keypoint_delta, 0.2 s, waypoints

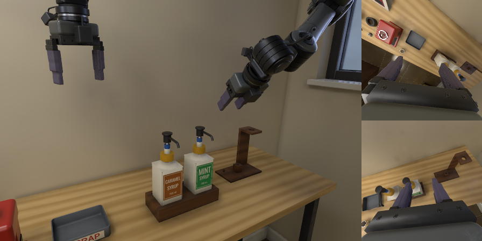R 154 141 692, -28 69 66, 92 0 39, 52. L -244 56 571, 0 100 4, 62 -2 78, 94. Base. Camera 485, 0 27 96, 100 -2 0

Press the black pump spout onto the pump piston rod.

done
